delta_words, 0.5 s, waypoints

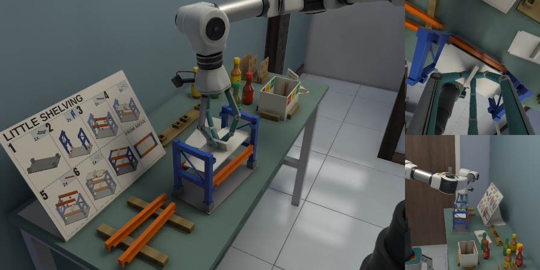R 39 510 751, 11 99 -4, 59 -3 81, 5, tips 0 -13 199, 4 5 198, -5 5 197. Base. Camera 636, 0 55 84, 100 0 0

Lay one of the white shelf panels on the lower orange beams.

R left 3 down 24 near 1 tipleft 5 close 5t500515495i487490494m511492495 B500500500
